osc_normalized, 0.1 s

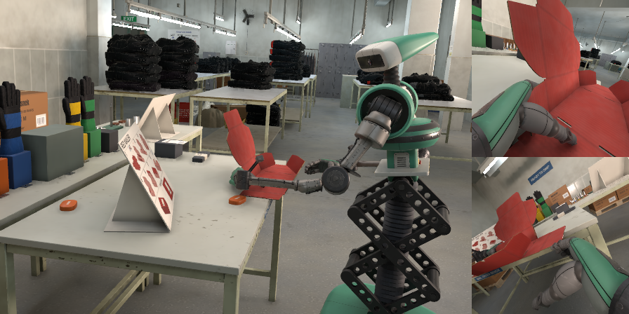R 361 -249 776, 16 95 -29, 97 -10 21, 96, tips 15 -12 123, 21 106 124, 4 106 125, -13 106 122, -27 101 104. L 548 181 797, -19 -82 -54, -87 40 -30, 96, tips 33 9 123, 21 -106 124, 4 -106 125, -13 -107 122, -29 -104 102. Base. Camera -86 1941 1305, 36 -91 -21, -92 -38 5

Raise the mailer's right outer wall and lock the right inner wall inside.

[0.043, 0.024, -0.027, 0.001, -0.005, -0.005, -1.00, 0.000, 0.000, 0.000, 0.000, 0.000, 0.000, 0.000, 0.000, 0.000, 0.000, 0.000, 0.000, 0.000, 0.000, 0.000, 0.000, 0.000, 0.000, 0.000, 0.000, 0.000, -1.00, 0.000, 0.000, 0.000, 0.000, 0.000, 0.000, 0.000, 0.000, 0.000, 0.000, 0.000, 0.000, 0.000, 0.000, 0.000, 0.000, 0.000, 0.000]
